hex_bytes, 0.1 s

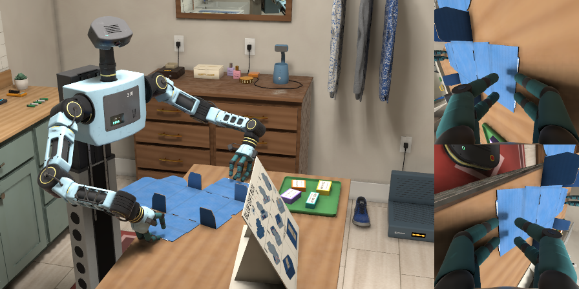R -218 958 1688, 37 74 57, 41 -67 62, 24, tips 19 -20 131, 19 21 131, -19 21 131, -19 -19 131. L 71 957 2127, -37 74 -56, 41 67 62, 24, tips 18 20 131, 19 -21 131, -19 -21 131, -19 20 131. Base. Camera 1842, 0 36 93, 100 1 0

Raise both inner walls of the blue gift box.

805820823800800800C568008008008008008008008008008008008008027D281C800800800C6A800800800800800800800800800800800800800800800
